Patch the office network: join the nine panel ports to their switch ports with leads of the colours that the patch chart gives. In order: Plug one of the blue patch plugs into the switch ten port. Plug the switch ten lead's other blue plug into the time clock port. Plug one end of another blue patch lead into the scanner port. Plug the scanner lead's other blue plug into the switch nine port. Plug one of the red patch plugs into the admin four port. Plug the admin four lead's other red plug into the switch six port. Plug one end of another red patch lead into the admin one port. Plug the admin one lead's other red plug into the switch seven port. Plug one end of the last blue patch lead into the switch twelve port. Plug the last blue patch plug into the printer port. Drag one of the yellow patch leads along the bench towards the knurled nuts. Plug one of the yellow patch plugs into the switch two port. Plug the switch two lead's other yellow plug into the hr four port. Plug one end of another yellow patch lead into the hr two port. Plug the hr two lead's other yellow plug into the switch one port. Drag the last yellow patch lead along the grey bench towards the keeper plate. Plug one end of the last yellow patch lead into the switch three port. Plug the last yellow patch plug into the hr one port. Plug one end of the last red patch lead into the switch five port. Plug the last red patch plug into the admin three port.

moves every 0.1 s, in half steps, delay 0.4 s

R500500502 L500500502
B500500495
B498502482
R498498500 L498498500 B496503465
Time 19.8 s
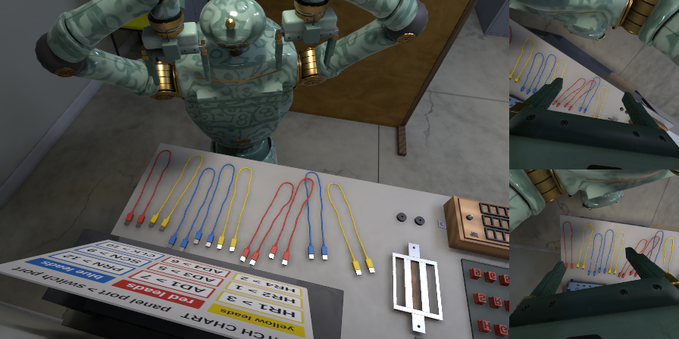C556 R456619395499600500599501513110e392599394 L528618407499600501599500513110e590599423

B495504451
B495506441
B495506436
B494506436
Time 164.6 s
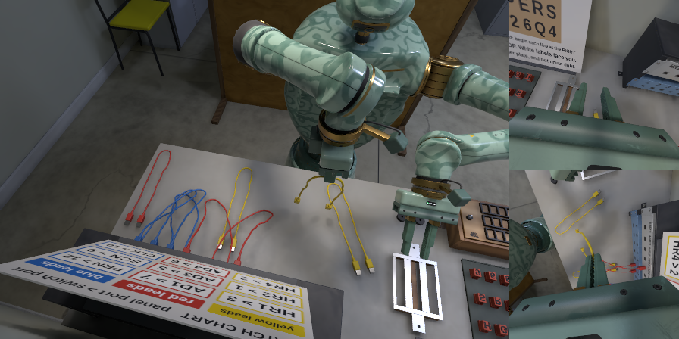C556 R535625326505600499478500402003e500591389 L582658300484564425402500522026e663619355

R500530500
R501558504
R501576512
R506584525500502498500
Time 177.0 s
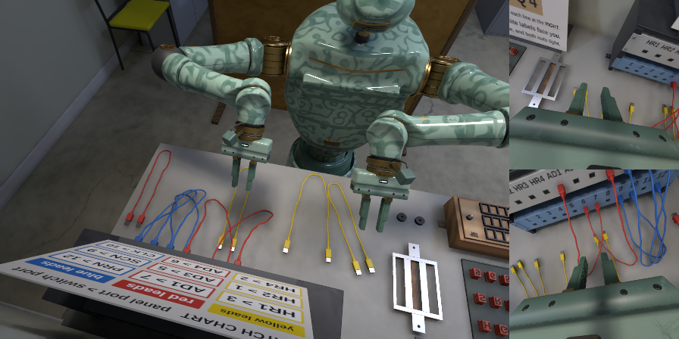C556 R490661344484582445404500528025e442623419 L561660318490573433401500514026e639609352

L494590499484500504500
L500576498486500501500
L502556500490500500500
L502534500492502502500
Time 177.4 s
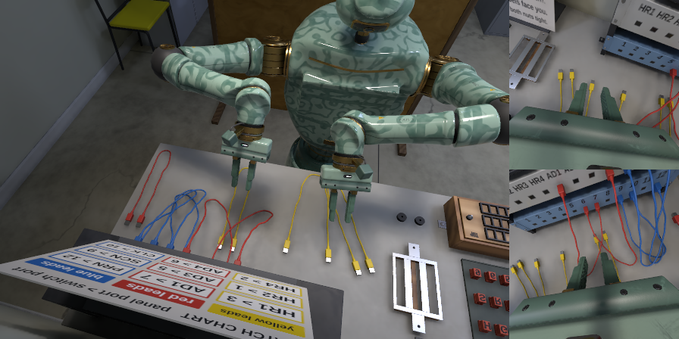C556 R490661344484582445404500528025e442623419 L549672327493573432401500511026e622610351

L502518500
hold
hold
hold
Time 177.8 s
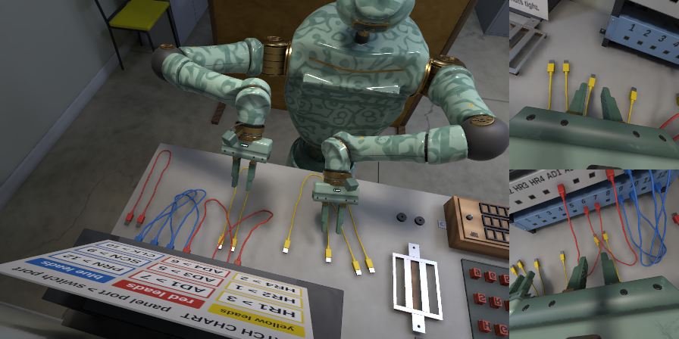C556 R490661344484582445404500528025e442623419 L548689326493566425401500510026e615620349

L501516485500502500500
L500532471
L500532471500502500500
L499524476
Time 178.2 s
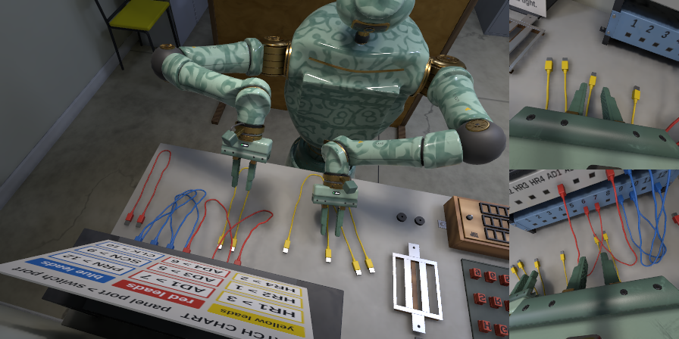C556 R490661344484582445404500528025e442623419 L548692326491564424401500511026e615622348

L499518478
L500516482
L499514488500502500500
L499510494
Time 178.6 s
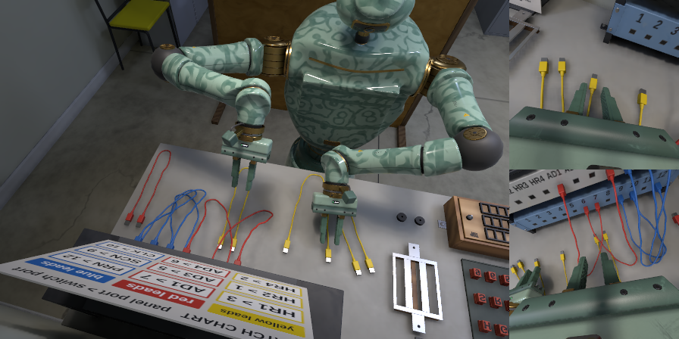C556 R490661344484582445404500528025e442623419 L548697322491565424401500512026e616627347

L499506496
L500506498e494498501
hold
hold
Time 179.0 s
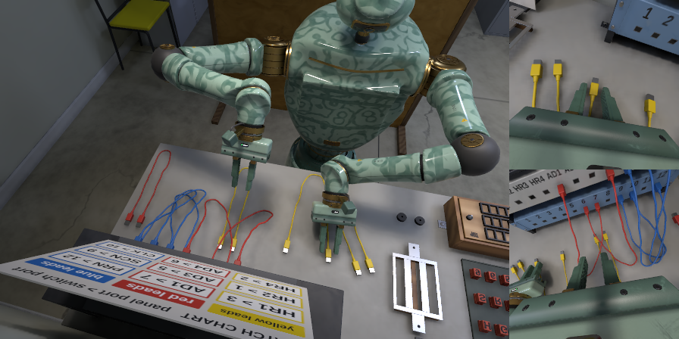C556 R490661344484582445404500528025e442623419 L548701317490565424401500513026e616631346

hold
L500504498500500500473
hold
hold
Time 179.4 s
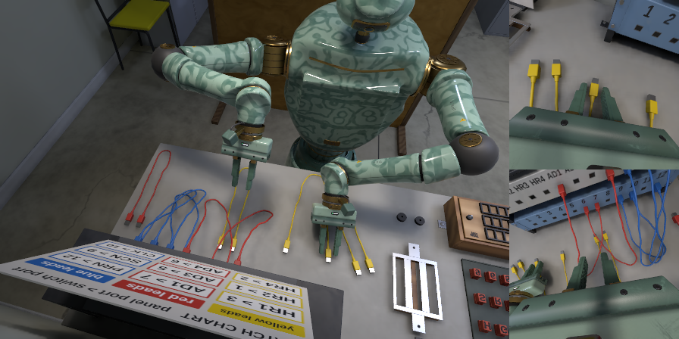C556 R490661344484582445404500528025e442623419 L547702317490564424401500513026e616630347

hold
R515498495 L504492507
R542498486498500502500 L508470525
R569498480497500503500 L518452543
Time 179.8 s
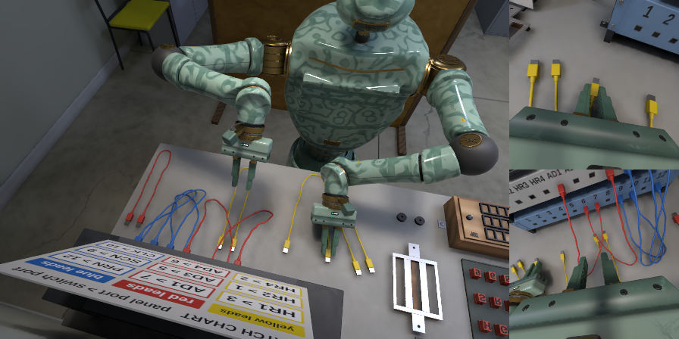C556 R490661344484582445404500528025e442623419 L547702317490564424401500513014e616630347

R587498478 L536448558502500500500
R595504474494500501500 L551450560506502499500
R594516472492500502500 L559456552516508496500
R581538476490500502500 L562466537523512495500
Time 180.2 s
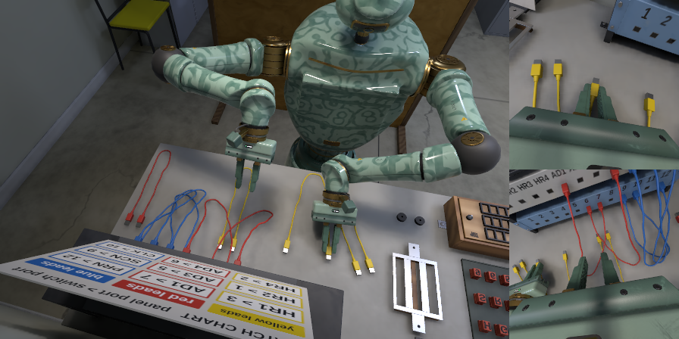C556 R495661342484582445404500528025e444622415 L548699319490564424401500513013e616628347

R561562480484500504500 L561474525525514494500
R536582486482498504500 L553480517523514495500
R514592491480498504500 L541484511521512495500
R501586494482500504500 L527490508514508497500
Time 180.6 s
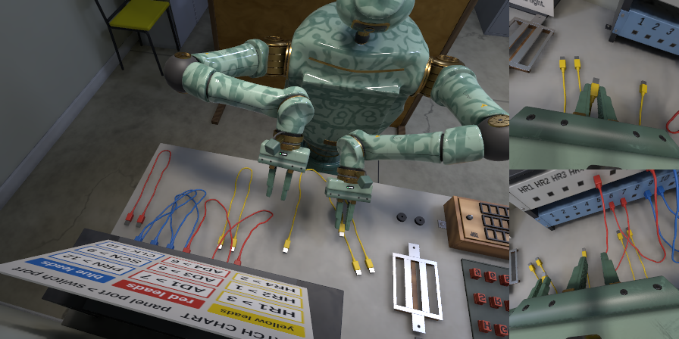C556 R514663337483579441404499528025e457617398 L558689331488568428401500517013e626617348

R497572497486500503500
R498552500490500502500 L502498502
R498528500494500501500
R500512500
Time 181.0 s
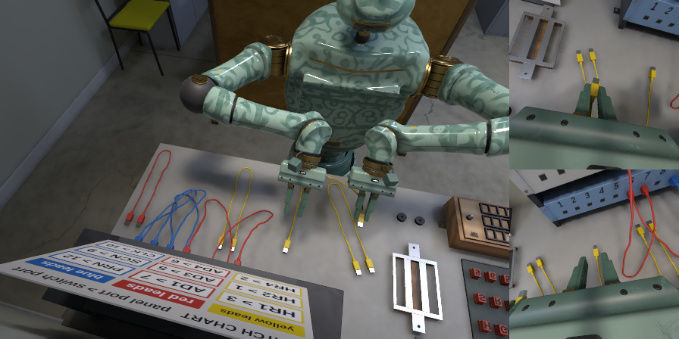C556 R524680333480571432404499527025e465626388 L570684334484580443404500526013e645615350

R500504502498500500500
R498500502
hold
hold
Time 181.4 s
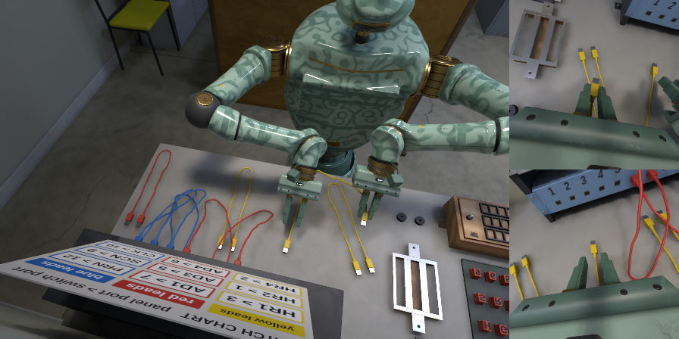C556 R523691332479565427404500528025e466635386 L571684335484582445404500528013e648615351

R496514482500502500500
R494526466500506500500
R494528466
R494524475500502500500
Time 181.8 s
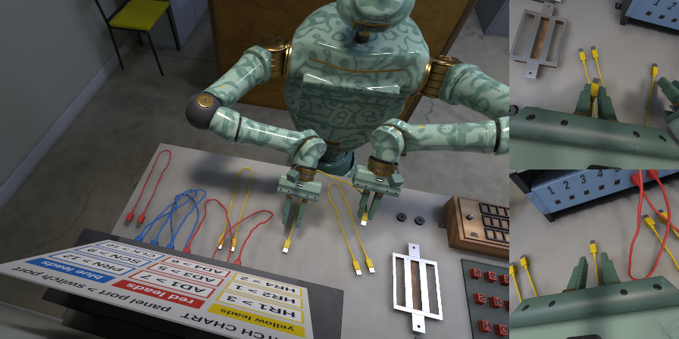C556 R523692332479564426404500528025e466635386 L571684335484582445404500528013e648615351

R493520479
R494516481
R495512487
R497510495
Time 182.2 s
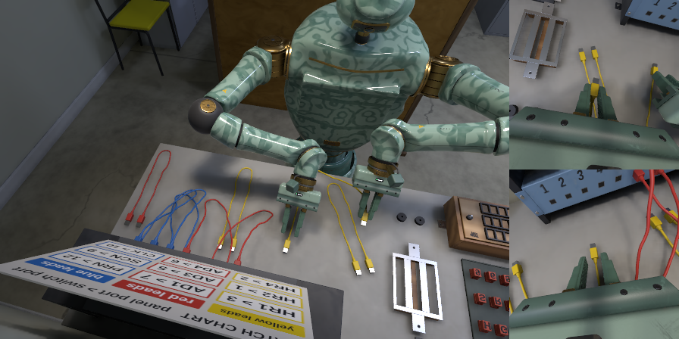C556 R522697327477564427405500530025e468639385 L571684335484582445404500528013e648615351

R500508498
R500506498
R500504498500500500474
hold
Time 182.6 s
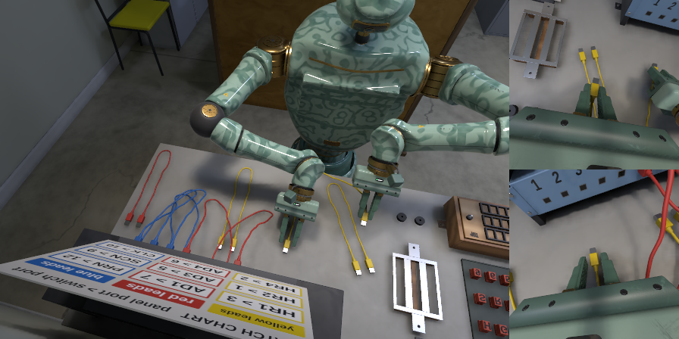C556 R521700322476564427405500531025e468641385 L571684335484582445404500528013e648615351

hold
hold
R502498500
R503472505
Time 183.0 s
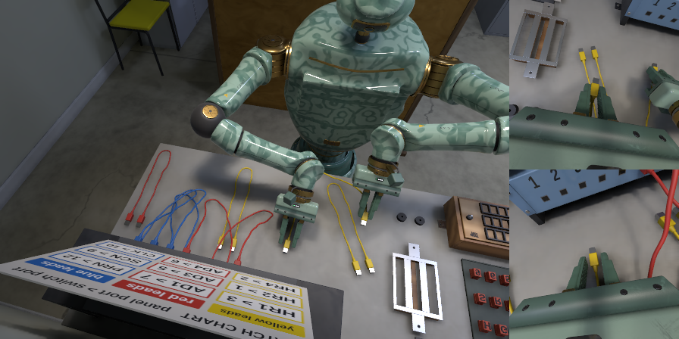C556 R521701322476564427405499531019e469642385 L571683335484582444404500528013e648615351

R505436513
R504410516
R502396510 L500492502
R503392505 L502468500
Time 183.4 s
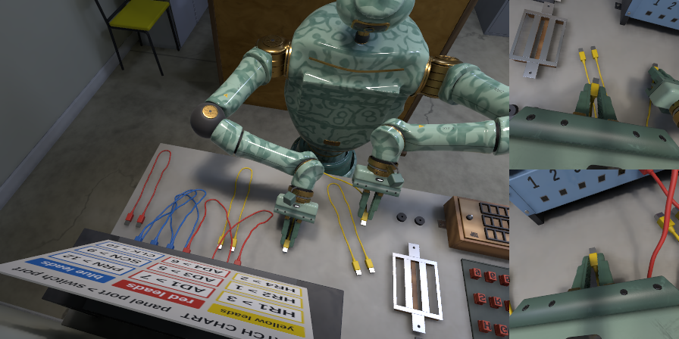C556 R521701322476564427405499531014e469642384 L571684335484582445404500528013e648615351

R501392506 L500438500
R493398506500500500500 L491416498
R478414503500498500500 L477412489498498498500
R444448496504496499500 L451430472492498500500
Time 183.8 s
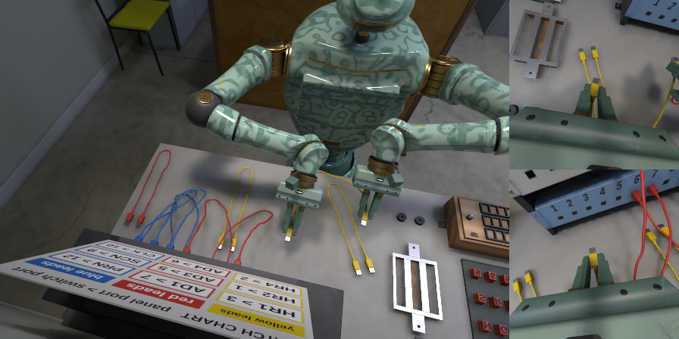C556 R521684324477564427405500530014e467631386 L571683335484582445404500528013e648614351

R409480490506494499500 L425454460488498503500
R395496487505494497500 L411478453487498505500
R395498489503494497500e437528568 L409492451485498505500
R397496491504494499500e449520565 L411496451485498505500
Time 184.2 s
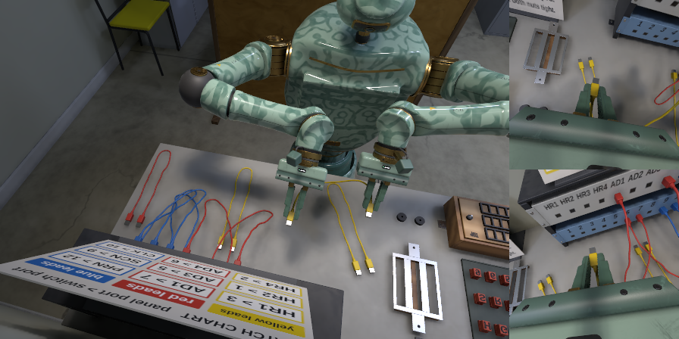C556 R520662325477564427405500530014e464619391 L569667334484581444404500527013e648605355

R402494492504494499500 L411498451485498506500
R416496492504496499500 L410500449484498504500
R437498494502498500500 L410504449484498504500
R469498497 L420526457487498505500
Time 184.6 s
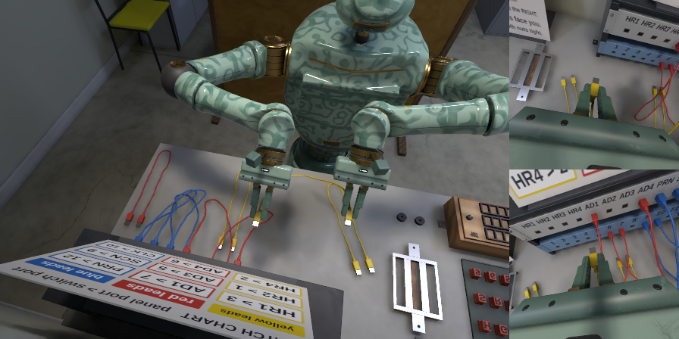C556 R498660322481568429403500526014e450624405 L551661324484576437403500525013e631604354

R490498500 L437552465489500505500
L463578480
L486596491496500501500
L495598489496500501500
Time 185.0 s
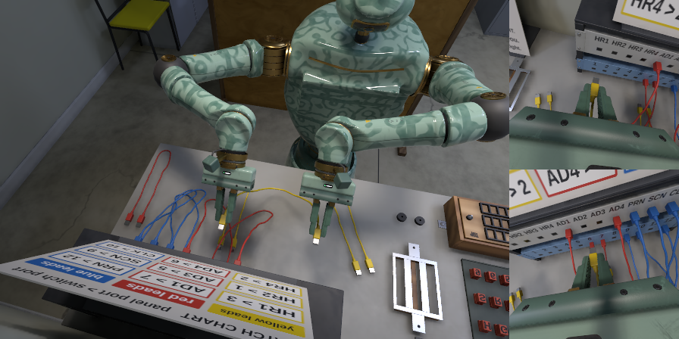C556 R479659320484570431403500523014e443628415 L531661313484569429403501523013e612610353

L496590480
L494558464e485540499
L492522455
L492504465
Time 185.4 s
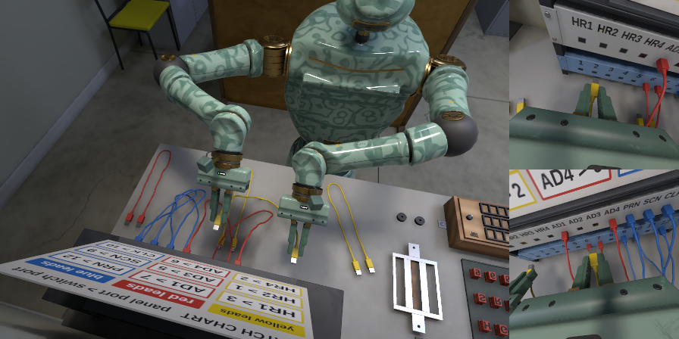C556 R478659320484570431403500523014e442628416 L522677307484565426402500522013e601622352

L496500480
R500498502502498500500
hold
R500498502500500500500 L502498500
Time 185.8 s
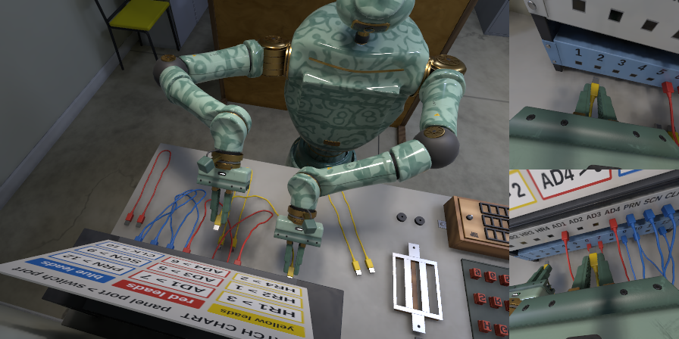C556 R478660320484570431403500523014e442629416 L520690300483564425402500522013e598631352

hold
hold
hold
L499500494
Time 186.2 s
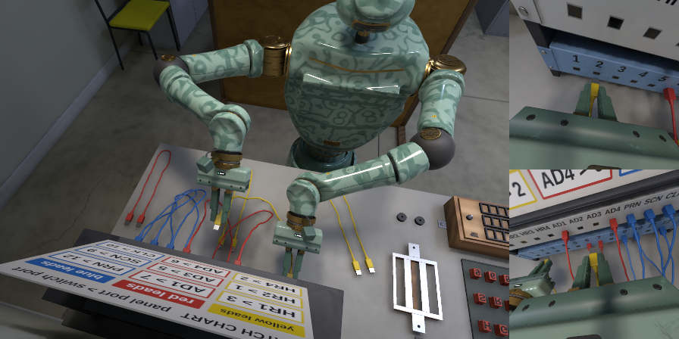C556 R478659320485571431402500522014e442628416 L519690297483564425402500522013e597633352

L498500484
L498500482
L496498482
L496498484
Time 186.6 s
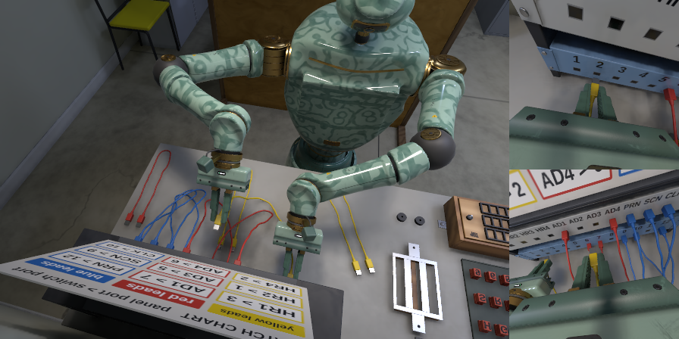C556 R478659320484571431403500522014e442628416 L519690297483564425402500522013e597633352

L498496482
L497496478
L499496478
L499496480
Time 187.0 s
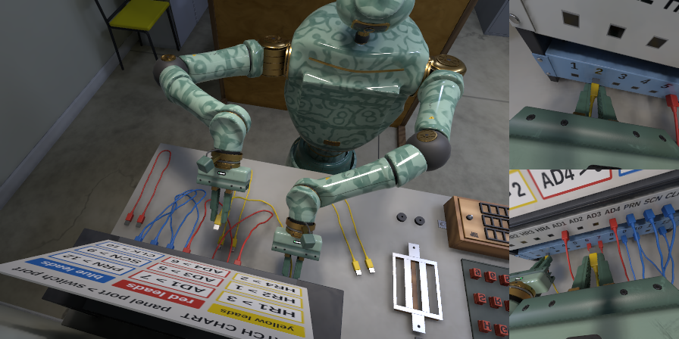C556 R478659320484571431403500522014e442628416 L518690293483565426403500522013e596634353

hold
L502496491
L503498495
L502498500
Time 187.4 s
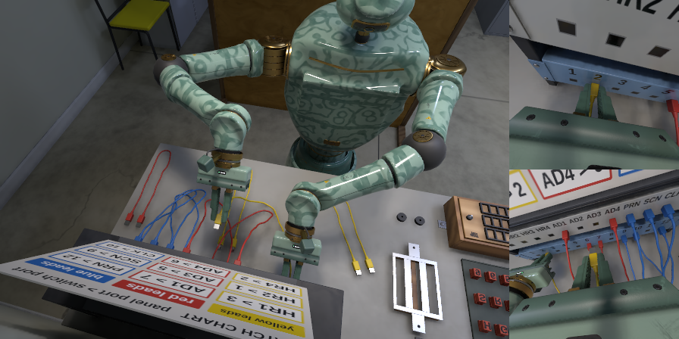C556 R478659321484571431403500522014e442628416 L518690291483566427403500522013e594636353

L502496502
hold
hold
hold
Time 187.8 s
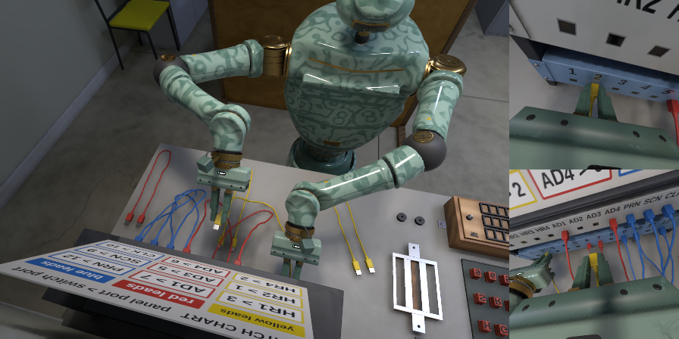C556 R478659320484571431403500522014e442628416 L518690291483565426403500522013e595636353

L502496502498500500513
hold
hold
hold
L504496518
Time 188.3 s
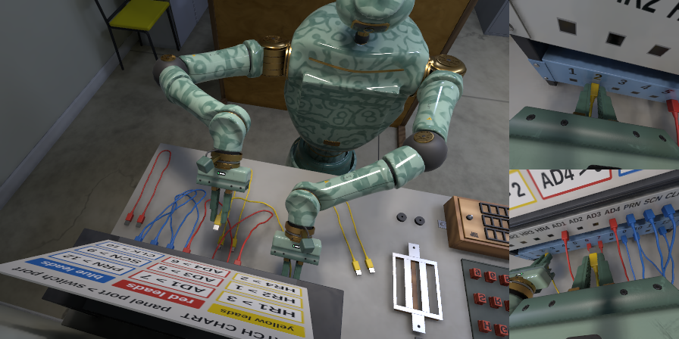C556 R478659320484571431403500522014e442628416 L518690291483565426403500522013e595636353

L511488547
L515466564
L515440566e522438499
L514418552
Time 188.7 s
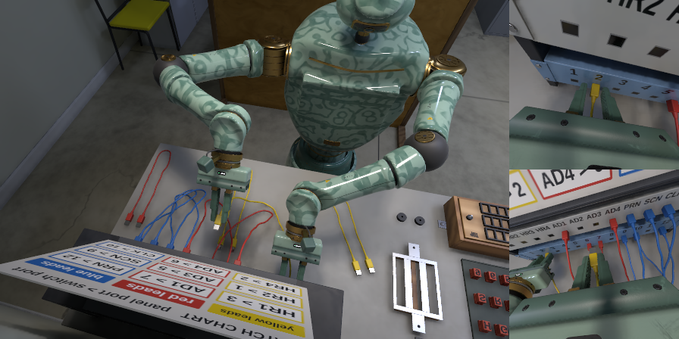C556 R478659320484571431403500522014e442628416 L518690291483564425403500522026e595635353

L510404537502498500500
R515500495498500500500 L526404523
R537500483496500501500 L551418515
R561502472495500503500 L577442507
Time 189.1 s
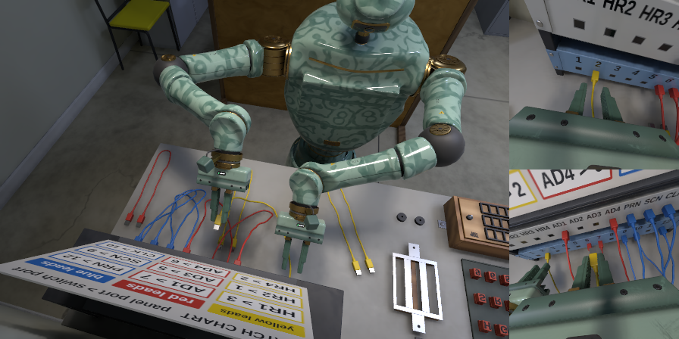C556 R478659320484571431402500522014e442628416 L521683303482564425403500523026e600626352

R576504462493500504500 L597466501
R578506456492500502500 L594484497
R574512448492500502500e553496435 L577492497
R552518449492500502500 L551496499
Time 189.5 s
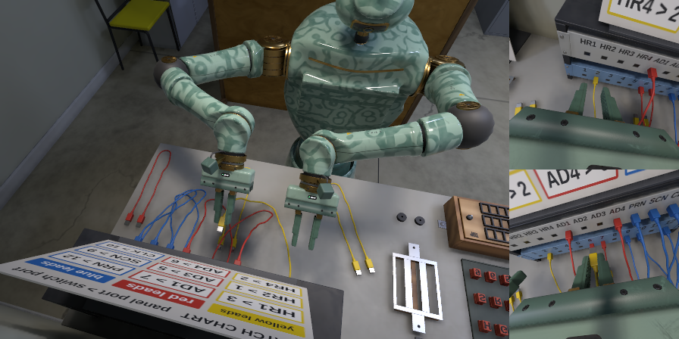C556 R482660319484570430402500522014e444628413 L527663309483564425403500522026e608613353

R521522458 L522498499
R500520471498500498500
R494512483 L500498500
R496504493
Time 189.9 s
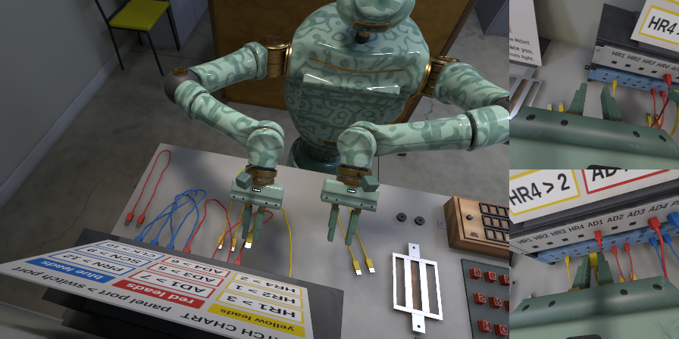C556 R498662308483566427403499522014e454627398 L546658308483564425403500522026e627609351

L502498502
hold
hold
hold
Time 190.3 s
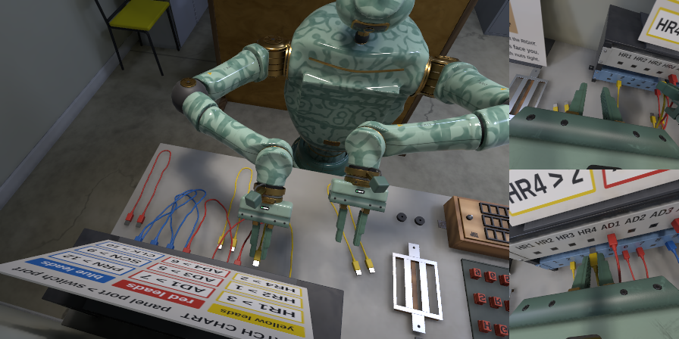C556 R501666301483564425403500523014e458630394 L548658308483564425402500522026e630608351

R498498492
R496496482
R496498480
R496498480
R496498482
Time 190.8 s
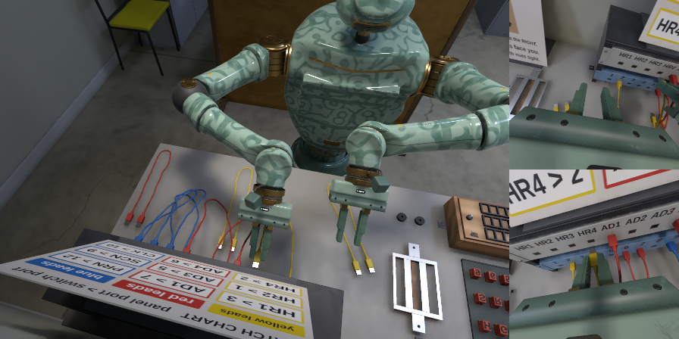C556 R501666301483564425403500522014e458630394 L549658308483564425402500522026e630608351

R496498482
R495498479
R495498479
R494498481
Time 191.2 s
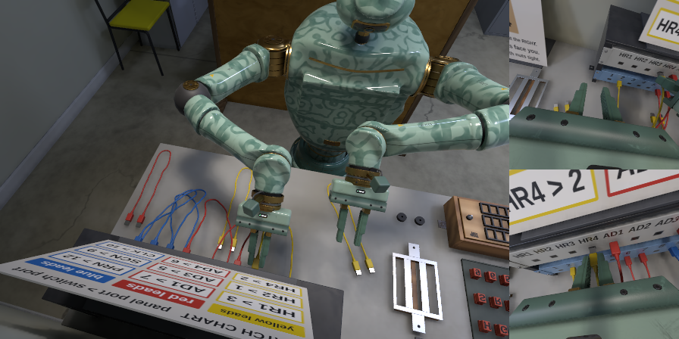C556 R500666297483564425403500523014e460631392 L549658308483564425402500522026e630608351

hold
R497498495
R498498498
R500498502
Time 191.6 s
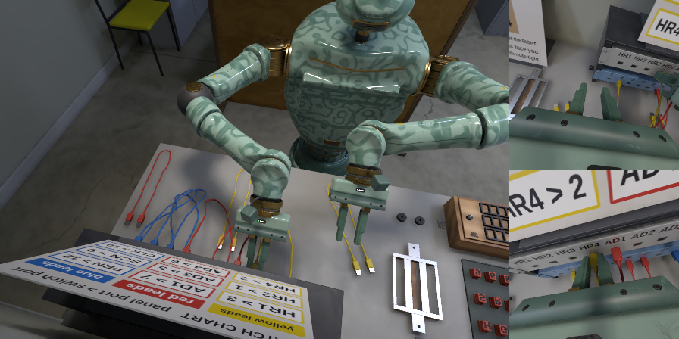C556 R499666294483565426403500522014e462631390 L549658308483564425402500522026e630608351

R500498502
hold
hold
hold
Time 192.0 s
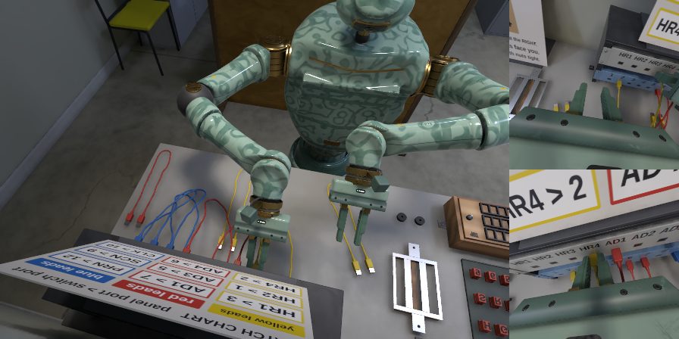C556 R499666294483565426403499522014e461631391 L549658308483564425402500522026e630608351

hold
R501496504
hold
hold
hold
R501496504500500500513
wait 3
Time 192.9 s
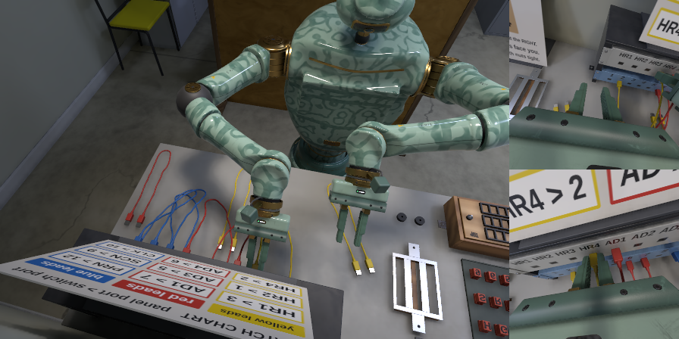C556 R499666294483564425403500522014e461631391 L549658308483564425402500522026e630608351

R503490514 L514500507502498500500
R511470539 L541502517506492499500
R534462552502496500500 L568502530508484498500e542476513
R565470551506488499500 L587502538512480499500e550470519
